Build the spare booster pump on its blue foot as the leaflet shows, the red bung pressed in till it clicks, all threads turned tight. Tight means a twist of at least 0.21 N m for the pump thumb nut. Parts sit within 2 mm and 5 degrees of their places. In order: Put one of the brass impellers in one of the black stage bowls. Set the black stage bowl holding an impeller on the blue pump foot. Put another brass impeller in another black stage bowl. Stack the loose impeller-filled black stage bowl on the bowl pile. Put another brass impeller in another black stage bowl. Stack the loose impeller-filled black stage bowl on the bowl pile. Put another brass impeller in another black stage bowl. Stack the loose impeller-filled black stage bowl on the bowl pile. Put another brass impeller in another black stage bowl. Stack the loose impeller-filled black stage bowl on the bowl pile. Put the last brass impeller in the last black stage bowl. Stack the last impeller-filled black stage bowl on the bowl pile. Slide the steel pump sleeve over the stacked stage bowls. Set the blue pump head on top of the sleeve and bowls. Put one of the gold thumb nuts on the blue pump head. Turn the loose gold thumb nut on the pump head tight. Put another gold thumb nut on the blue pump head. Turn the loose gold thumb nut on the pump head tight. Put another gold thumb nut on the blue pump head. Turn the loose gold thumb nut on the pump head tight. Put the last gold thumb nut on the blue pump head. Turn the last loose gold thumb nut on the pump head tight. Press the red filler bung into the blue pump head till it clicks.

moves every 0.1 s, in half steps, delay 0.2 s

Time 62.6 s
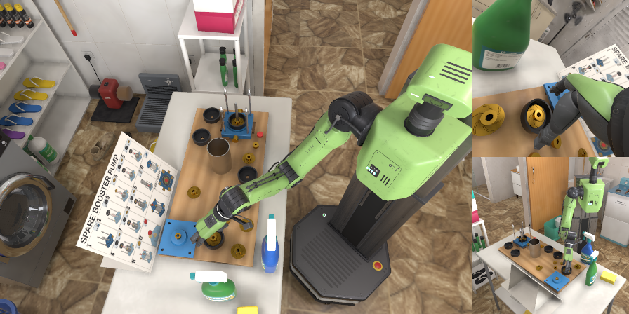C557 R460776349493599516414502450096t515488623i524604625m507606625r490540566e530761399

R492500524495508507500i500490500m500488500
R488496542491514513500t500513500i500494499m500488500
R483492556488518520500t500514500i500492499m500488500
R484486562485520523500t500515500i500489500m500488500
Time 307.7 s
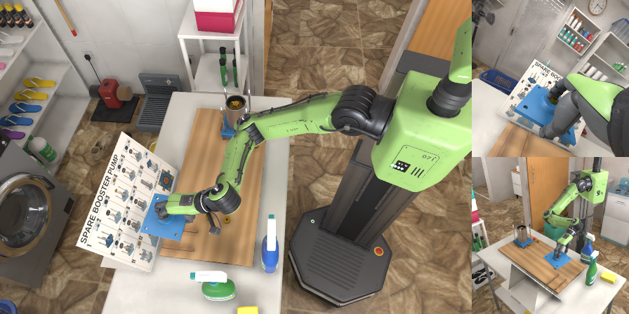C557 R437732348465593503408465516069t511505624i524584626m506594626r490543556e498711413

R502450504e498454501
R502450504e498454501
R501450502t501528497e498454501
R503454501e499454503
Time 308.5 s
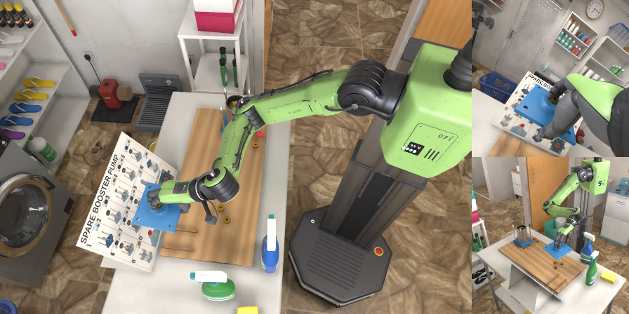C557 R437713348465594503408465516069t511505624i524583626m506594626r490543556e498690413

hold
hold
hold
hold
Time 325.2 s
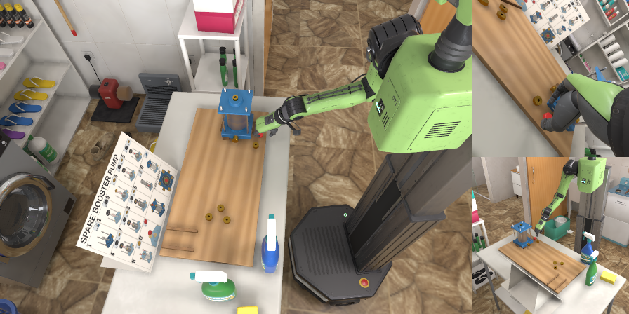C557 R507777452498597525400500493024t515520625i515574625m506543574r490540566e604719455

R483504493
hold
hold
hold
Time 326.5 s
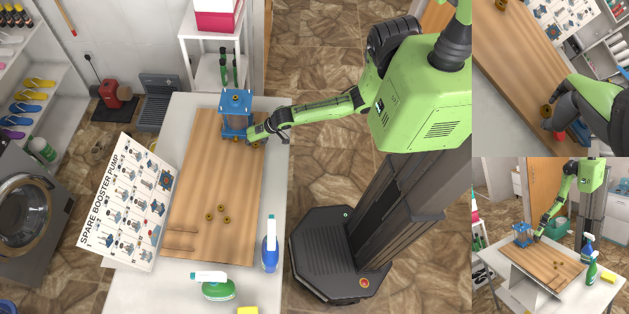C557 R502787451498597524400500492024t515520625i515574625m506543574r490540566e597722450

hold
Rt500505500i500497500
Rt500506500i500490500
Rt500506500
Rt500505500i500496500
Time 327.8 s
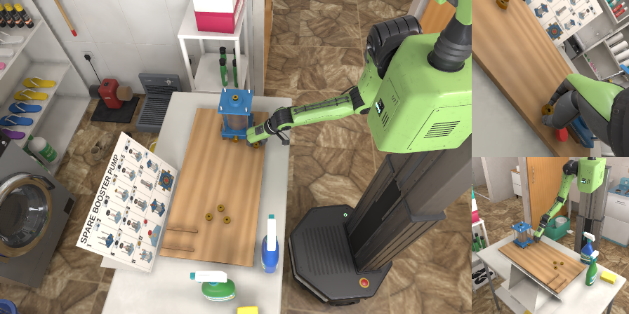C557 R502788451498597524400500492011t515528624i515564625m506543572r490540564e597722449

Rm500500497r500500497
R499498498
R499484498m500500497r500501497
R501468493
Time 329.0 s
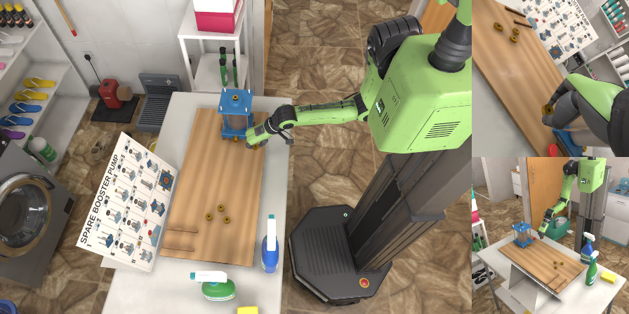C557 R500769437496597524402500483011t515528624i515564625m507545563r490542556e597724443

R450422552502524499500
R454422555503526501500
R454422559503530501500
R452426565501532502500
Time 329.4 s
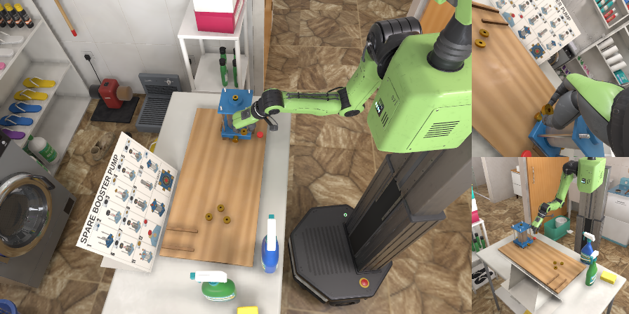C557 R489753446501597526400501497011t515528624i515564625m507545563r490542556e582723449

R446440566499532503500
R443458565499530503500
R448484553497522504500
R458506537497514504500
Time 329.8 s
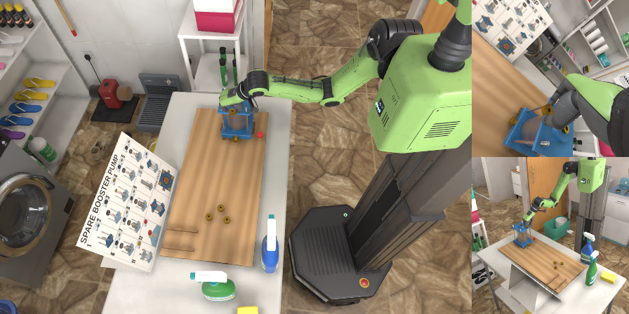C557 R478738458505597525402500520011t515528624i515564625m507545563r490542556e567717456

R473512523498508501500
R488508511
R496502504
R498500501501500502500
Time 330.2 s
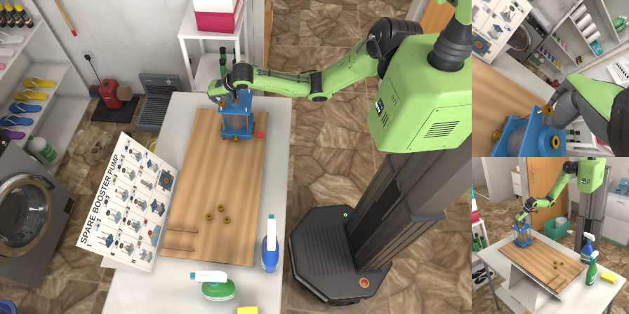C557 R469737467507597522405500532011t515528624i515564625m507545563r490542556e558713458

hold
R502500499
hold
hold
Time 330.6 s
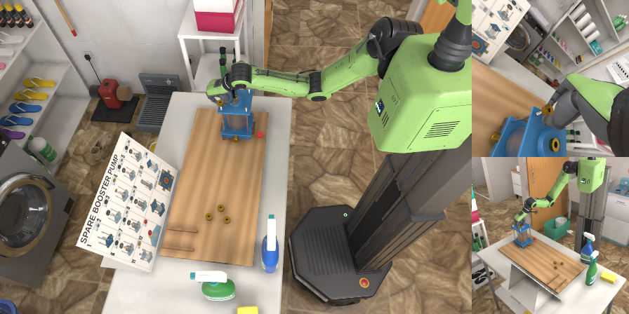C557 R468737467507597522405499533011t515528624i515564625m507545563r490542556e558713458

hold
R499504498501498502500
R501510497
R502512499501498502500
R502510499501498502500
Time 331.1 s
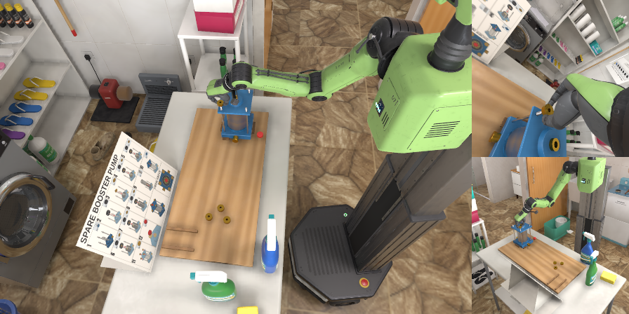C557 R468738467506597523405498532011t515528624i515564625m507545563r490542556e559713458

R500508500
R499508498
hold
Rt500510498m500501499r500501500
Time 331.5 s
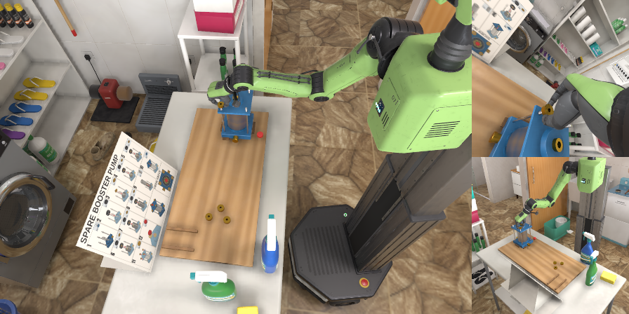C557 R468740467505597523405497531011t515528624i515564625m507545563r490542556e560714458

hold
hold
hold
R502508499500498500500
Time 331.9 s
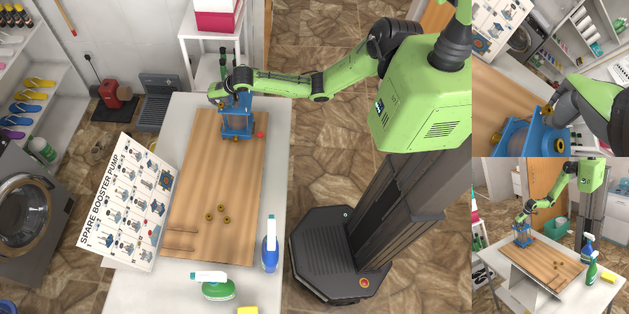C557 R468741467505597523405498530012t515528624i515564625m507545563r490543556e560714458

R502516499
R500514500500498500500
R500508500t500508498i501491498
R502504499t500503499i500497499
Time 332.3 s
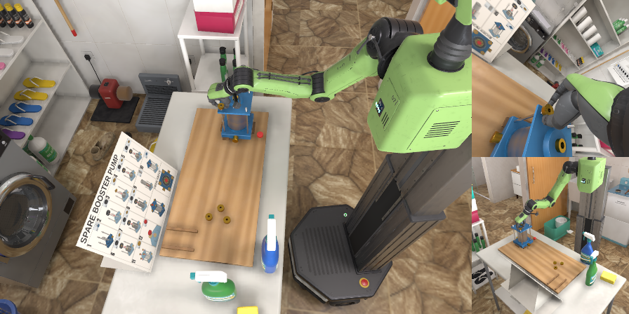C557 R468743467505597523404498530012t515528624i515564625m507546562r490543556e561714458

Rt500499500i500501500
Rt500497500i500502500
R500500500t500496500i500503500
Rt500495500i500503500
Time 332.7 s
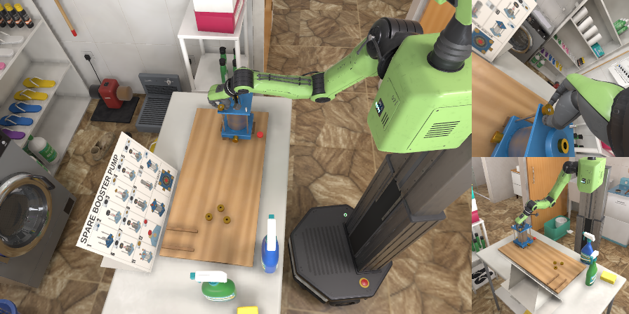C557 R468744467504597523404497529013t515528624i515566626m507546562r490543556e561714458

Ri500504500m500499505r500498504
Rm500499506r500499505
Rm500500506r500499505
Rm500500506r500499506
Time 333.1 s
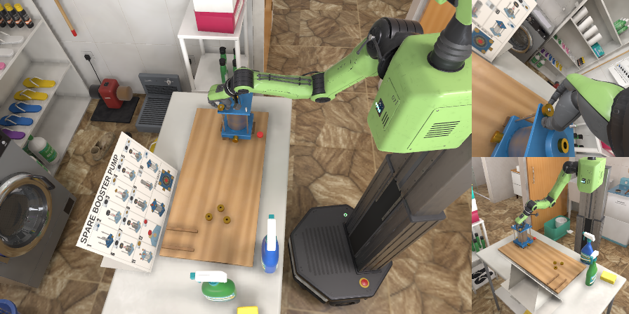C557 R468744467504597523404498529019t515523624i515569626m507545563r490543556e561714458

Rm500499505
Rr500499504
hold
Rm499500502
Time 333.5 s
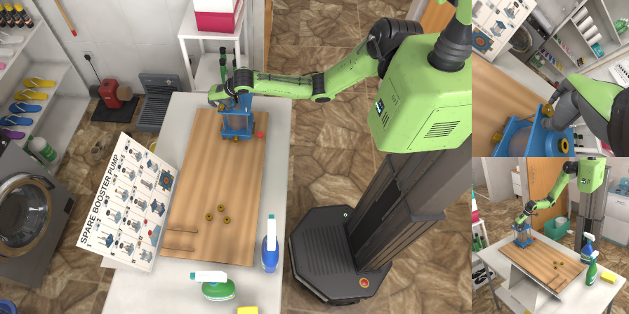C557 R468744467504597523404497529021t515522624i515571626m507544572r490541564e561714458

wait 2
R500500500498506501500
R500498500494512501500
R501498502490518503500
R499500503488522504500
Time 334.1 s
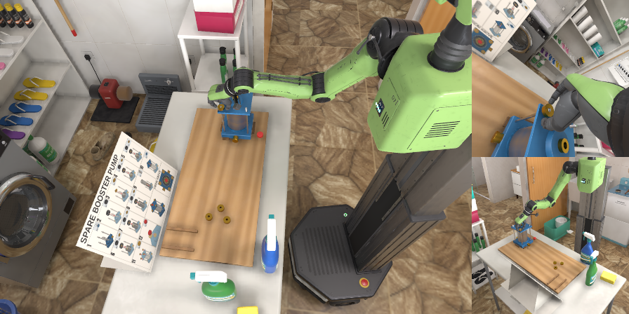C557 R468744467504597522405498531020t515522624i515572626m506543574r490541566e561714458

R501500502492516502500
R500498500496506502500
hold
hold
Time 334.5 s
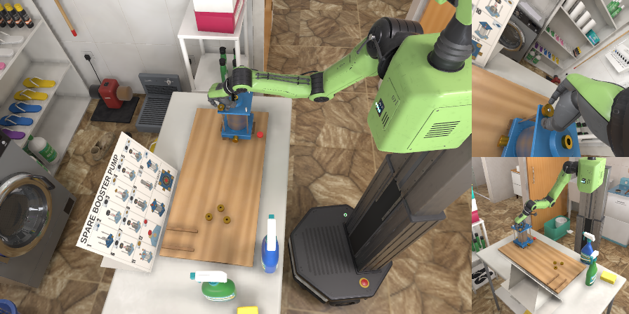C557 R468744467505599514410499543020t515522624i515572626m506543574r490541566e560714458

R501500502495512503500
R502500504487524505500
R501500502486528507500
R501500502486526507500
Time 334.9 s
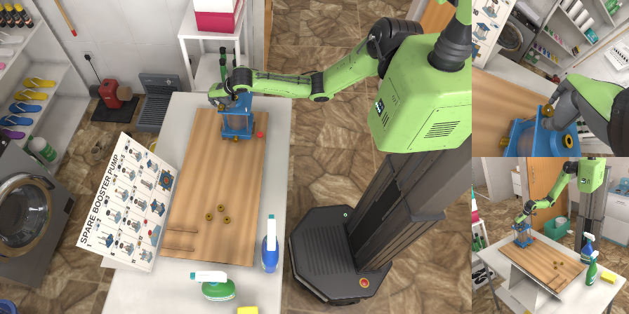C557 R468743467504599512411498546020t515522624i515572626m506543574r490541566e560714458

R503500501489520505500
R501500502493514504500
R496500506496508502500
R489500510500504500500
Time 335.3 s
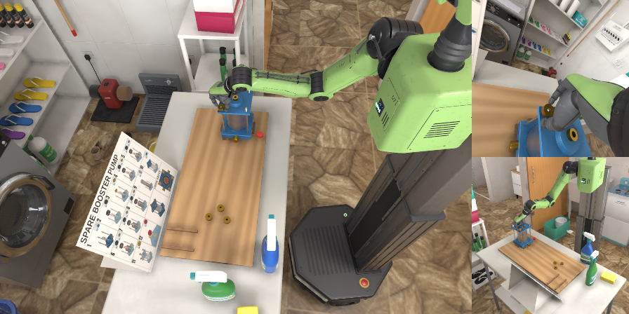C557 R469743467501600501422500562020t515522624i515572626m506543574r490541566e560713459

R480500505500498500500
R473500500500494500500
R470500499t502504500
R471500506t502507500
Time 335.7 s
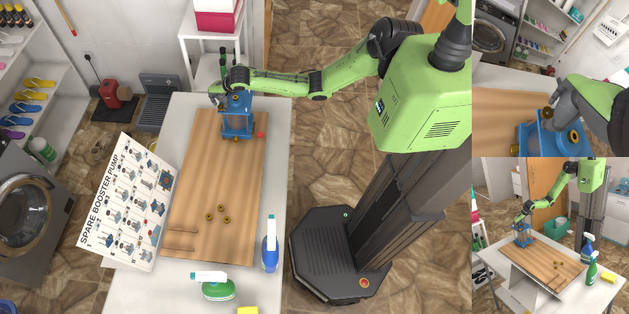C557 R466744468500600500423500564025t513517625i515572626m506543574r490541566e556712458

R477500516501502502500t502510499
R486500525501504502500t500513499
R496500531500508500500t498515498
R507500532502510499500t494515498
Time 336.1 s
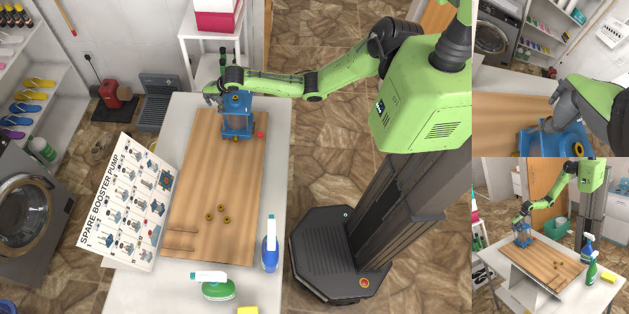C557 R462744469500600500423500564029t518513625i515572626m506543574r490541566e553711457

R519502529502510499500t491511498
R526502520502508499500t489505499
R530502505500506500500t491498500
R525500492t496494501
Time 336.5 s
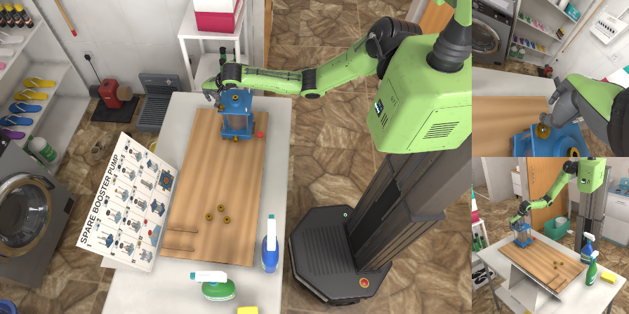C557 R462743474500600500427500569012t520531623i515572626m506543574r490541566e553710460

R516500483500498500500t499492501
R510500479500494500500t502493501
R501502475500490500500t504492502
R493500472500488500500t506493502
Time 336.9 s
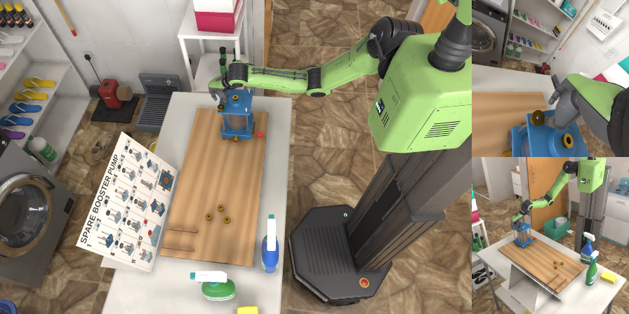C557 R467744474500600500429500571014t511529623i515572626m506543574r490541566e557711461

R483498475500488500500t507494502
R475498481500490500500t509498501
R471500492
R472500503t507505499
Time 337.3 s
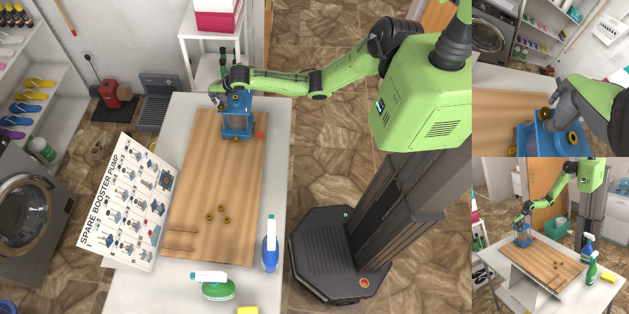C557 R467744470500600500424500565024t511518625i515572626m506543574r490541566e557713459

R479500515500502500500t504508499
R485500523500506500500t501510498
R497498529501508502500t498510498
R506500530501510502500t495511498
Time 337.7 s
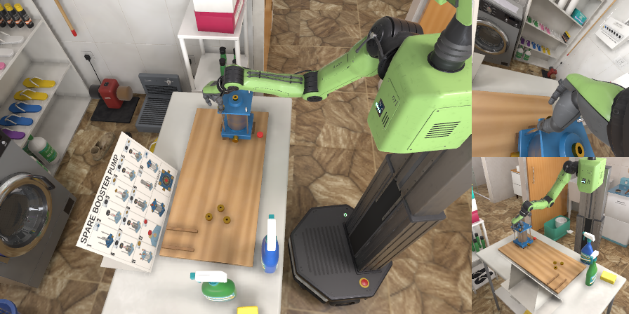C557 R462744469501600500422500563028t521515625i515572626m506543574r490541566e553711457

R518502527500510500500
R526504520501510497500t491503500
R530504510t489498501
R527504495500502500500t488493502
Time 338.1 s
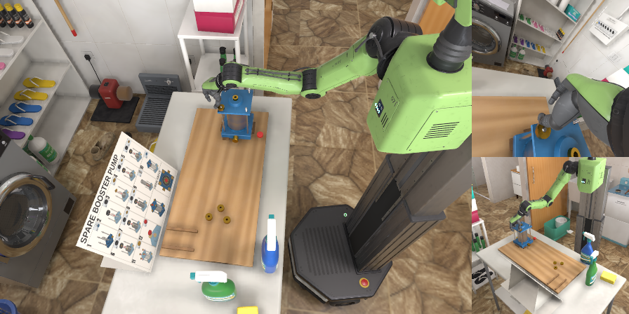C557 R461744474499600500427499569014t524529622i515572626m506543574r490541566e553710460

R523502484500498500500t490490502
R514502475500494500500t494488502
R502502472500490500500t499489502
R492500475500488500500t501493501
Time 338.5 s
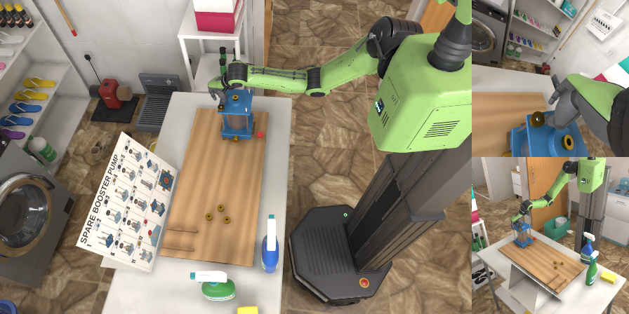C557 R467744475500600500429500570013t511530623i515572626m506543574r490541566e557711461

R483498480500490500500t504496501
R478500487500492500500t505499500
R475500495500494500500t506503500
R474500502t508506500
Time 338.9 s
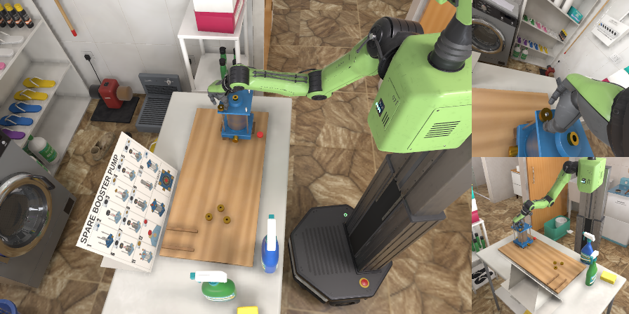C557 R466744469500600500423500564027t508515625i515572626m506543574r490541566e556712458

R478500514500502500500t507510500
R483500524500506500500t505514499
R493500530500508500500t502517499
R505502531500510500500t497518498
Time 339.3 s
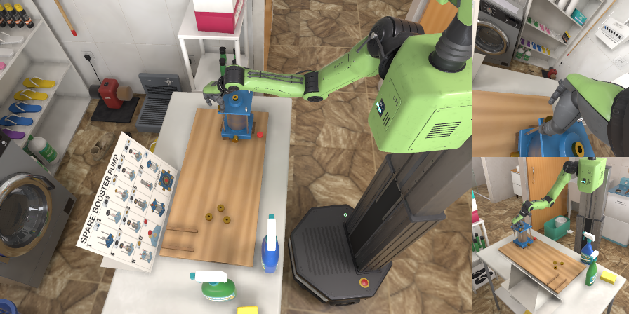C557 R461744469500600500423500564032t518511625i515572626m506543574r490541566e553711457

R519502529500510500500t494514498
R528504524502510499500t491507499
R530504510t490500500
R527502495t491495501
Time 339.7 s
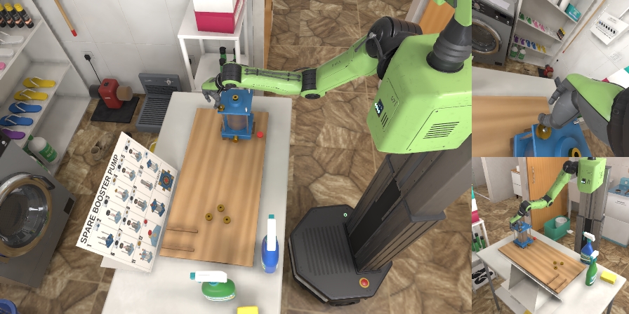C557 R461744474500600500427500568013t523530623i515572626m506543574r490541566e553710460

R519500484500498500500t495493501
R513502478500496500500t498491501
R503502474500492500500t500492501
R494500474500490500500t503491501
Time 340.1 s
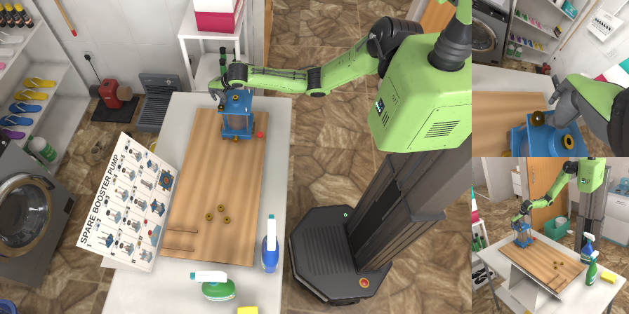C557 R467744474500600500428500570013t511530623i515572626m506543574r490541566e558712461

R483498475500488500500t505492501
R475498481500490500500t507496501
R471500492t509500501
R472500503t509504501
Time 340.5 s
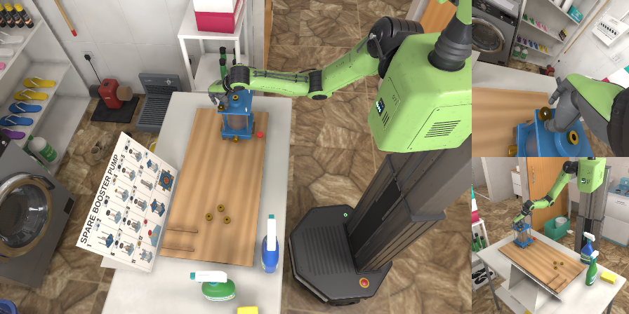C557 R466744469500600500423500564025t508518624i515572626m506543574r490541566e557713458

R477498516501502502500t507508500
R484500526501506502500t504511500
R495500530500508500500t500513499
R505500531502510499500t496513499
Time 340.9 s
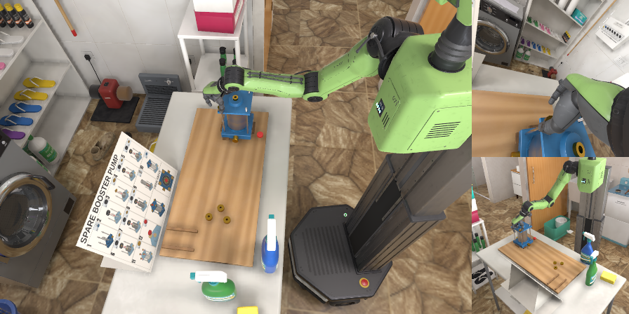C557 R462744469500600500422500563030t519513625i515572626m506543574r490541566e554712457

R517502529502510499500t494511499
R527504522502510499500t489506499
R530504510500506500500t489499500
R528502497t488494500
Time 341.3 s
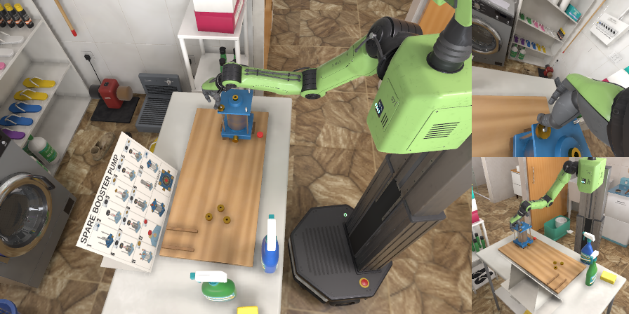C557 R461744474500600500427500568014t525528624i515572626m506543574r490541566e553710460

R521502485t491490501
R512502476499494498500t494488501
R503502474500490500500t499488502
R494500474500488500500t502490502
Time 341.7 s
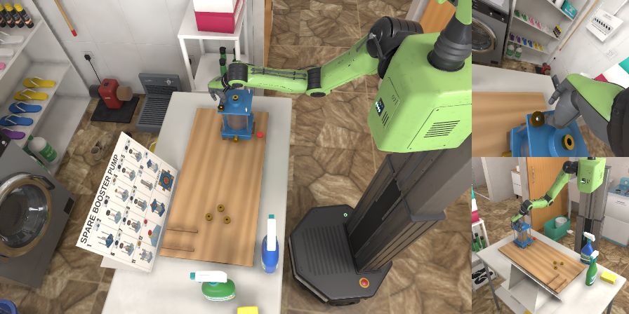C557 R467744474500600500429500570012t510530622i515572626m506543574r490541566e558712461

R485498479500490500500t505494501
R477498485500492500500t507497501
R475500495500494500500t507501500
R479500499t507505500
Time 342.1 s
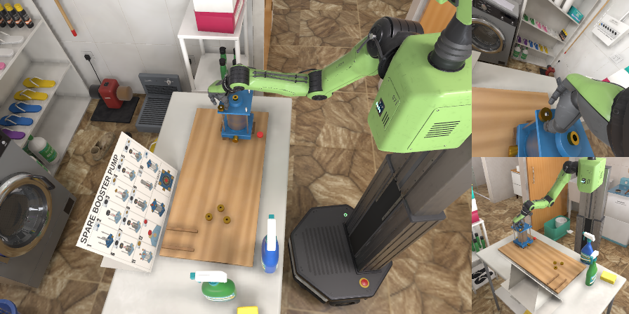C557 R466744469500600500424500565025t509517624i515572626m506543574r490541566e558713459

R508500498500502500500t506509500
R538502494t504512500
R537502497t502510499
R519500497500502500500t500504500
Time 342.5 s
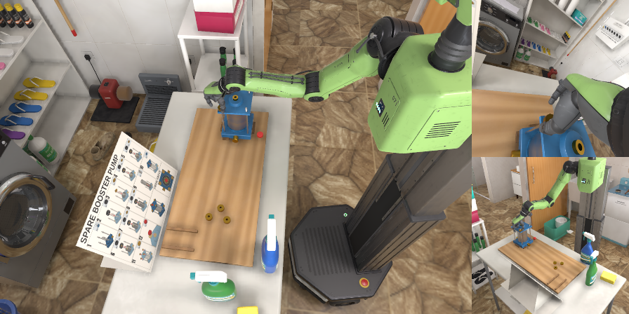C557 R464744468500600500422500563028t516515625i515572626m506543574r490541566e556712457

Rt498501500
Rt498499500
Rt498499500
hold
